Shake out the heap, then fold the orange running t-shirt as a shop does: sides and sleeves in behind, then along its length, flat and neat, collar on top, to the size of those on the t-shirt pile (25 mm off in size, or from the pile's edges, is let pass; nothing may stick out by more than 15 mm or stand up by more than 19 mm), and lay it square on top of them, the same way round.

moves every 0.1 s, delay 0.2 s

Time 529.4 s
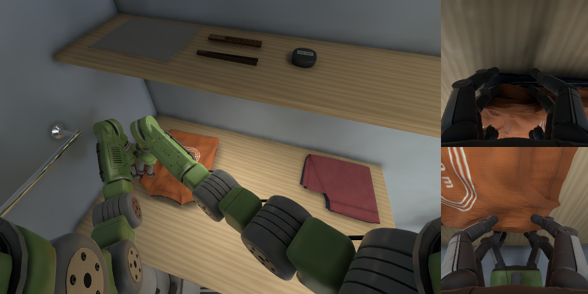C554 R430672353478597506475500403049t518467647i518533646m482532647r482468647e501610296 L414687357516599496526500597052t519534646i518466647m482467647r482534647e435626288 E500554

Ri500504501
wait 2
R501500498
R501501498
R500503498
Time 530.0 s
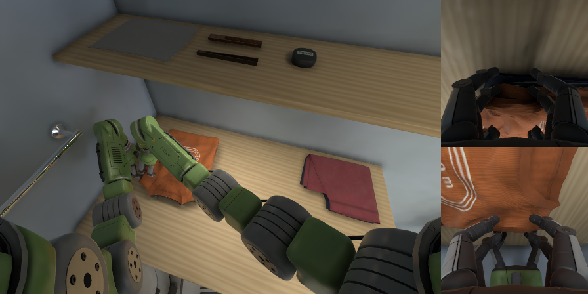C554 R430672353478597506475500403050t518467647i518533647m482533647r482467647e501610296 L414687357516599496526500597052t519534646i518466647m482467647r482534647e435626288 E500554

R500505499500500499500
R500506499
R500506499
R501507499
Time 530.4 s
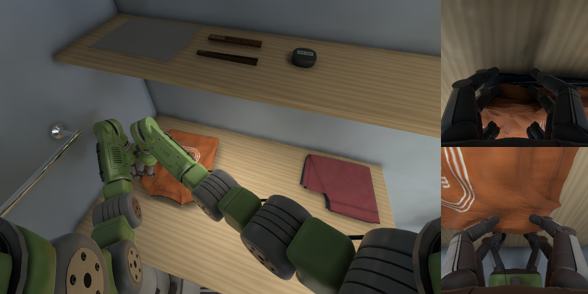C554 R430674353479598506475500403050t518467647i518533647m482533647r482467647e500608297 L414687357515599496526500597052t519534646i518466647m482467647r482534647e435626288 E500554

R501507499500500499500
R501506499
R501506498
R502507499
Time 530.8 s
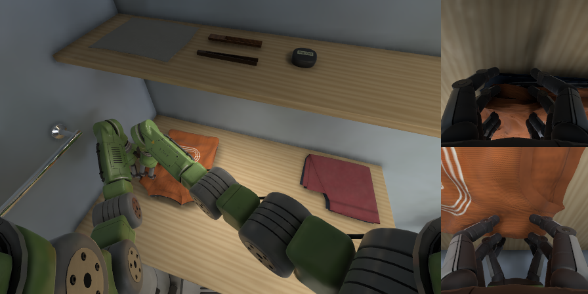C554 R429678353480598505475500403050t518467647i518533647m482533647r482467647e498606297 L414686357515599496526500597052t519534646i518466647m482467647r482534647e435626288 E500554

R501506499
R501507499
R501507498
R502506498
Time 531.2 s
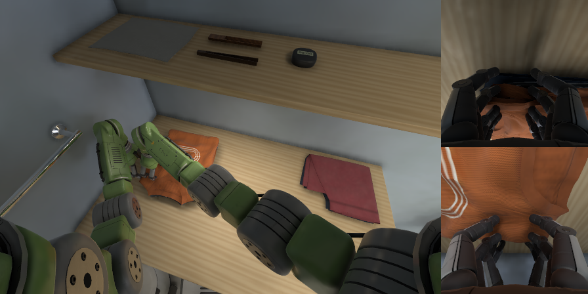C554 R429681353480598505475500403050t518467647i518533647m482533647r482467647e498605298 L414687357515599496526500597052t519534646i518466647m482467647r482534647e435626288 E500554

R502505498
R502504499
R502503499 Lm500499500
hold
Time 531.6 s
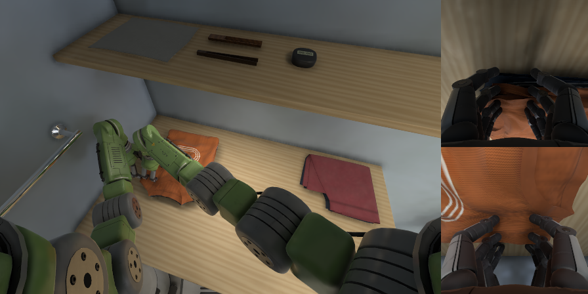C554 R429684353480598506475500403050t518467647i518533647m482533647r482467647e497603299 L414687357515599496526500597052t519534646i518466647m482467647r482534647e435626288 E500554

R502500498t500499500
hold
hold
hold
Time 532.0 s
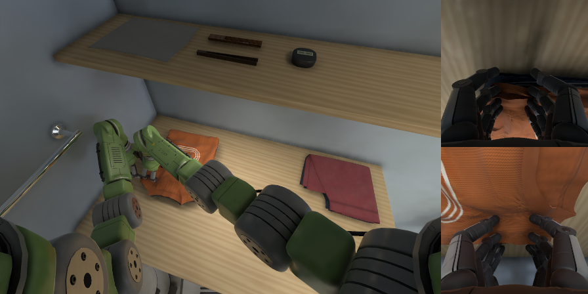C554 R429684353480598505475500403050t518467647i518533647m482533647r482467647e497603299 L414687357515599496526500597052t519534646i518466647m482466647r482534647e435626289 E500554

Rm500501500
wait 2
R502499498m500501500
R502498498t500493500i500507500m500508500r500493500
R502496498t500485500i500514500m500515500r500488500
R502493498t501478499i500522499m500522499r500483500
R502490498t501477499i500522499m500524498r500485500
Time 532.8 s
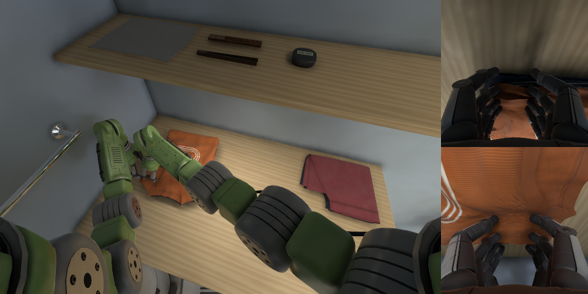C554 R429684353480598505475500403061t518461647i518538647m482539647r482462647e497604298 L414687357516599496526500597052t519534646i518466647m482466647r482534647e435626288 E500554

R502488499t500487499i500510500m500511499r500489500
R502488499t500499500i500501500m500501500
R502488498t499506501m500495501 L501499499500500501500
R503488498 L500499499500500502500
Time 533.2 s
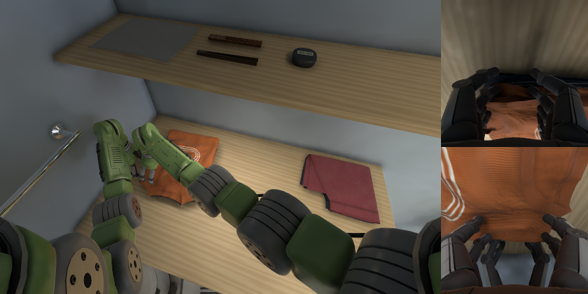C554 R429680353480598506475500403098t519441646i518556646m482557646r482447647e498606297 L414686357516599496526500597052t519534646i518466647m482466647r482534647e435626288 E500554

R504489498 L498499499501500503500
R506490498499500499500t500501500 L496499500501500504500
R508490497 L493498501501500505500
R510490497500500499500 L491498502501500505500
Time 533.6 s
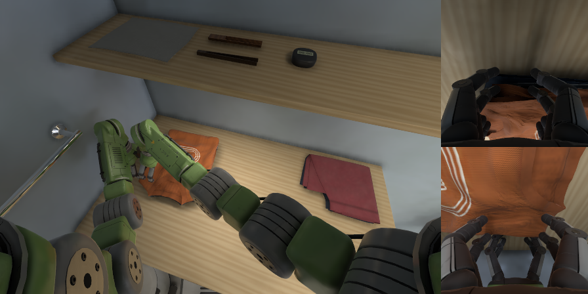C554 R430676353480598505475500403091t518447647i518554646m482553647r482447647e500608297 L413686357512599497526500597052t519534646i518466647m482466647r482534647e436626288 E500554

R511492497500500498500 L492498502502499505500
R511492497 L493498501502499504500
R511492497 L494498501501500504500
R510492497500500499500 L496498500501500504500
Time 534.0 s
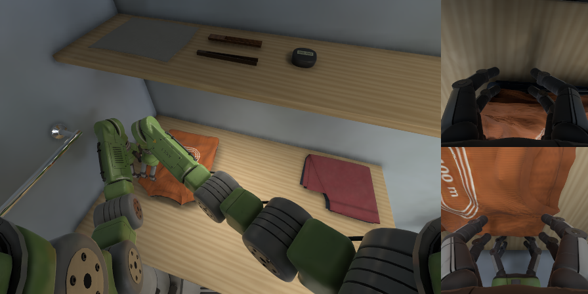C554 R434672352482598505474500403091t518447647i518554646m482553647r482447647e502611295 L409686359505600499525500597052t519534646i518466647m482466647r482534647e436627288 E500554

R510493497500500498500 L499498500501500503500
R510493497500500498500 L500498499
R510494497501500498500 L500498499500500502500
R510493497501500497500 L500498499
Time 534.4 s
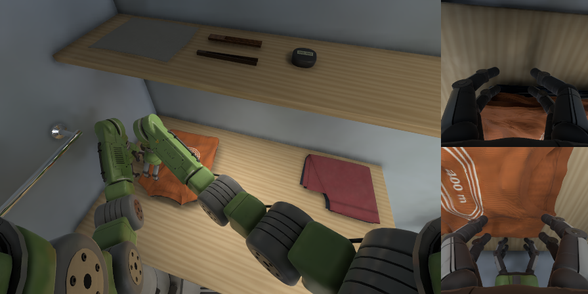C554 R438670351484599505474501403091t518447647i518554646m482553647r482447647e504614294 L407686359501600500525500597052t519534646i518466647m482466647r482534647e436627288 E500554

R511494496
R511494496501500498500 L500498499501500501500
R512495497501500498500e503507498 L500498499501500502500
R511494497501500498500e502506499
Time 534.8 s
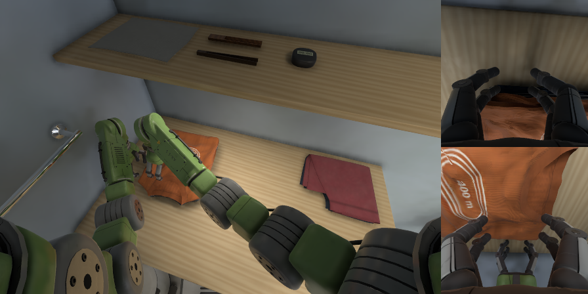C554 R443667350487599507474503403091t518447647i518554646m482553647r482447647e506616293 L407685359499600500525500597052t519534646i518466647m482466647r482534647e437627287 E500554

R510495497500501498500e502504499 L501498500500501501500e500500502
R509496497500501498500 Le500497501
R508498497500500498500 L501498499500500501500
R506498498
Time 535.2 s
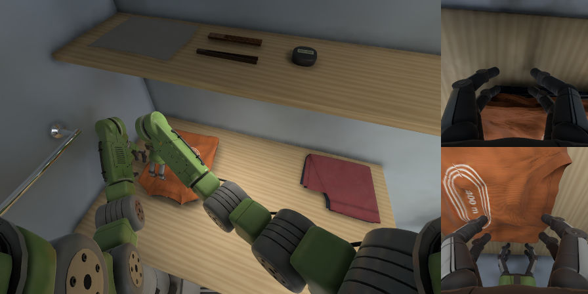C554 R446665349490599507474504404091t518447647i518554646m482553647r482447647e507618292 L406684359498600501526500597052t519534646i518466647m482466647r482534647e437627287 E500554

hold
hold
hold
R504499498t500494500i500506500m500506500r500494500 L501497499t500505500i500494500m500494500r500506500
R507498498501500499500t500490500i500509500m500510500r500490500 L501494499501500501500t500511500i500488500m500489500r500511500
